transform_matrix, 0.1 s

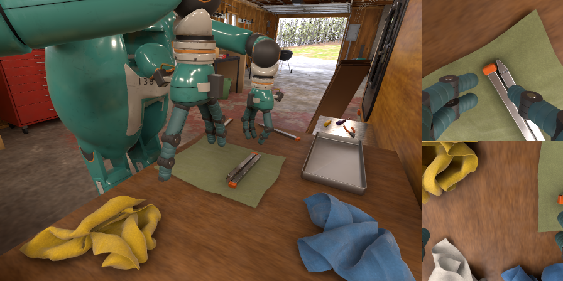R 453 -229 959, 0 0 -100, 0 100 0, 126, tips 0 -75 146, 12 74 147, -12 74 147. L 444 99 872, 1 -1 -100, 86 -52 1, 30, tips 0 24 145, 12 -23 147, -12 -23 147. Base. Camera 655 -511 1138, -47 78 -41, 85 53 3
right matrix: -1.000 0.001 0.001 0.453 0.001 1.000 0.002 -0.229 -0.001 0.002 -1.000 0.959; gripper: 0.126; thumb: 0.000 -0.075 0.146; index: 0.012 0.074 0.147; middle: -0.012 0.074 0.147
left matrix: 0.517 0.856 0.007 0.444 0.856 -0.517 -0.009 0.099 -0.005 0.011 -1.000 0.872; gripper: 0.030; thumb: 0.000 0.024 0.145; index: 0.012 -0.023 0.147; middle: -0.012 -0.023 0.147
base: 0.000 0.000 0.000

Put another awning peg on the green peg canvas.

left matrix: 0.631 0.776 0.006 0.444 0.776 -0.631 -0.006 0.122 -0.001 0.008 -1.000 0.874
